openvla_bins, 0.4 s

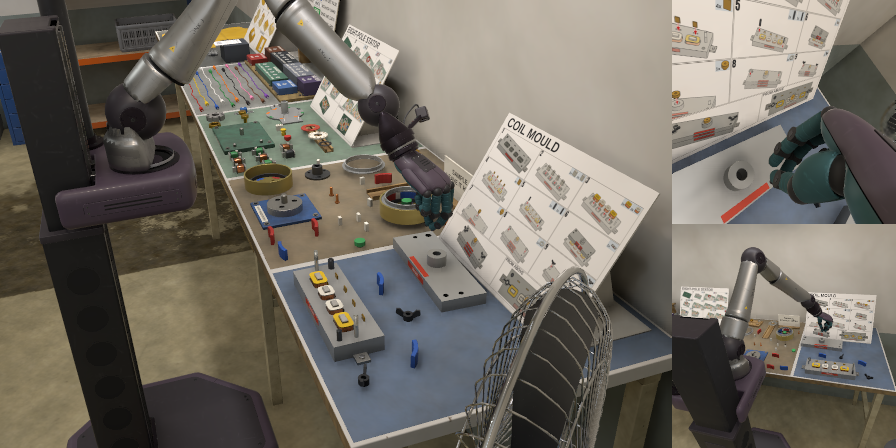R 181 -6 1259, 4 89 46, 75 28 -60, 0, tips 15 40 125, 24 56 126, 6 54 125, -10 40 66, -22 39 60. Base. Camera 706, -4 -89 -46

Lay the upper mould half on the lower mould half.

134 145 143 128 128 128 136 128 113 128 128 142 128 128 142 128 128 128 128 128 128 128 128 128 128
